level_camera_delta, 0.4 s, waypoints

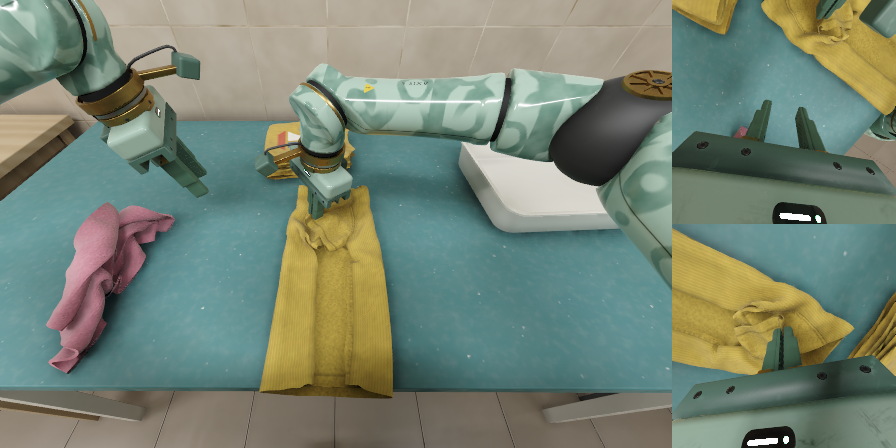R -38 359 349, -12 99 7, -59 -13 79, 3. L -215 260 321, 23 96 13, 35 5 -94, 35. Base. Head 0 49. Camera 417, 0 75 66, 100 0 0

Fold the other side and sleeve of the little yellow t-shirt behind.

R519478497501498501503 B500500500 E500500
